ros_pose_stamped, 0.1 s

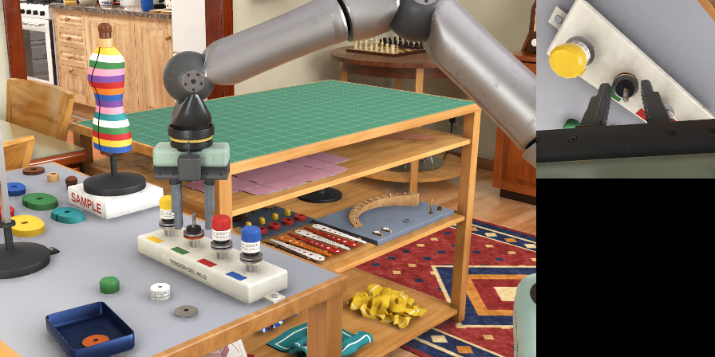R 628 71 72, 0 0 -100, -97 -26 0, 36. Base. Camera 207 1084 465, 27 -92 -29, -96 -28 0
pose: {position: {x: 0.6282, y: 0.0705, z: 0.0719}, orientation: {x: -0.794, y: 0.608, z: -0.002, w: 0.001}}
gripper: {position: 0.0358}
base: {forward: 0.0000, left: 0.0000, turn_left: 0.000}

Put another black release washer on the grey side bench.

pose: {position: {x: 0.6284, y: 0.0705, z: 0.0693}, orientation: {x: -0.794, y: 0.607, z: -0.001, w: 0.001}}
base: {forward: 0.0000, left: 0.0001, turn_left: 0.000}
